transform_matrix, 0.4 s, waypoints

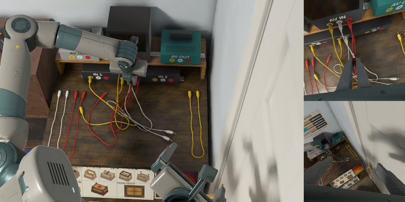R 306 -222 676, 66 29 -69, 5 -93 -36, 128. L 649 318 170, 22 16 -96, 55 -83 -1, 11. Base. Camera -41 -419 1527, 41 38 -83, 66 -75 -1
right matrix: 0.748 0.045 0.663 0.306 -0.205 -0.934 0.294 -0.222 0.632 -0.356 -0.689 0.676; gripper: 0.128
left matrix: 0.804 0.555 0.216 0.649 0.532 -0.832 0.157 0.318 0.267 -0.012 -0.964 0.170; gripper: 0.011
base: 0.000 0.000 0.000

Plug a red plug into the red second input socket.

right matrix: 0.747 0.046 0.663 0.305 -0.204 -0.933 0.296 -0.222 0.633 -0.357 -0.688 0.677
left matrix: 0.776 0.592 0.217 0.725 0.570 -0.806 0.160 0.246 0.270 -0.001 -0.963 0.150; gripper: 0.000
